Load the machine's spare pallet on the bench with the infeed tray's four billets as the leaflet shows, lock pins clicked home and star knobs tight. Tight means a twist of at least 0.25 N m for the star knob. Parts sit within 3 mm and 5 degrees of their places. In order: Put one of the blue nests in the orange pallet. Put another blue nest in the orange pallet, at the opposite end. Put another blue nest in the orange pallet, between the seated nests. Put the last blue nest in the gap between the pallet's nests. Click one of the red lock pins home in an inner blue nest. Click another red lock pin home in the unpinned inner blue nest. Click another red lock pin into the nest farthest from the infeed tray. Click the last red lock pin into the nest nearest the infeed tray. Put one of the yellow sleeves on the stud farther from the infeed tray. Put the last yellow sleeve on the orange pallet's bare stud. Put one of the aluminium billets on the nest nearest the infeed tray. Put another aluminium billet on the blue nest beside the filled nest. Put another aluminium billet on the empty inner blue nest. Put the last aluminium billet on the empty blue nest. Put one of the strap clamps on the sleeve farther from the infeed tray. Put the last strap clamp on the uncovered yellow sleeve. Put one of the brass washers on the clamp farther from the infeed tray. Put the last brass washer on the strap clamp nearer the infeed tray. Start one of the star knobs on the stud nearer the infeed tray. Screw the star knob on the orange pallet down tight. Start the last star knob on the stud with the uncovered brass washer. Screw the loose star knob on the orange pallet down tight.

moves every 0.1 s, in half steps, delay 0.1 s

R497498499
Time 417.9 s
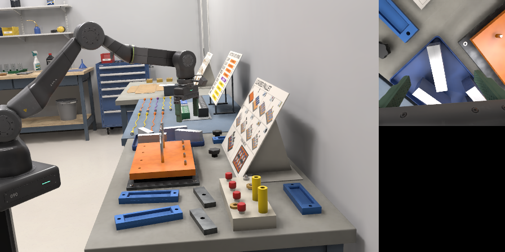C513 R492583648500600500445500416110e406496628

B502498503
B509494511
B518488523
B528482534
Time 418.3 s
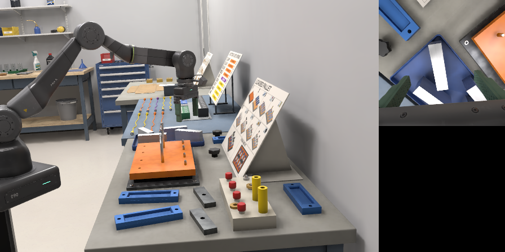C513 R492583650500600500448500415110e407496627

B536477544
B544474552
B549471560
B554468565
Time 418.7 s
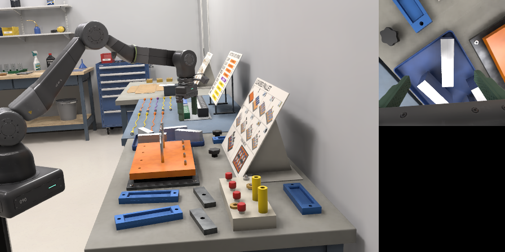C513 R493583657500600500461500408110e412496621

B557466569
B559465571
B558466571
B556467568
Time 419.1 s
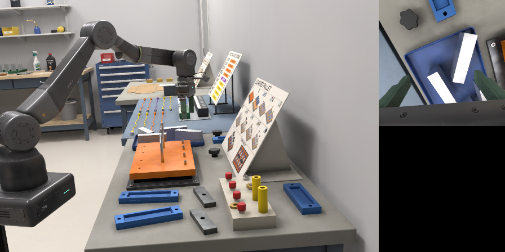C513 R492583666500600500481500402110e420496615

B553469564
B548471559
B541474551
B534479541
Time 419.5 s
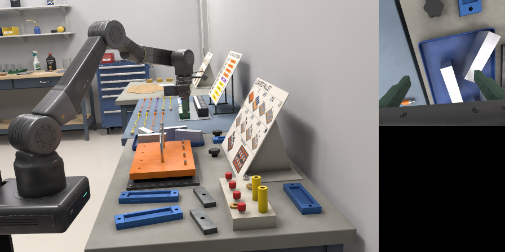C513 R489583674500600500499500400110e427496612

B525484531
B516489521
B507495509
hold
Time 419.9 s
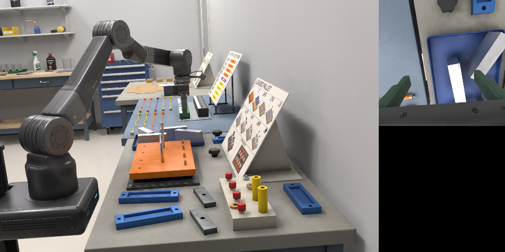C513 R488583677500600500506500400110e430496610

hold
hold
hold
R513486502
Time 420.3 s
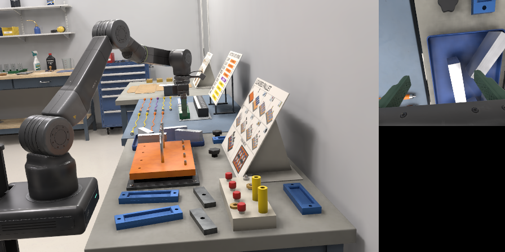C513 R488583677500600500505500400110e430496610

R530476508
R556478514
R580484514500500500460
R594496503500500500460
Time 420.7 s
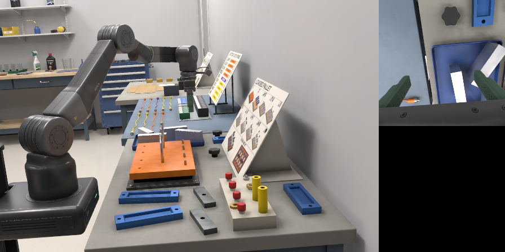C513 R500579680500600500505500400110e437504614

R597506488500500500460
R587520466502500499460
R571532447502500499481
R554542430
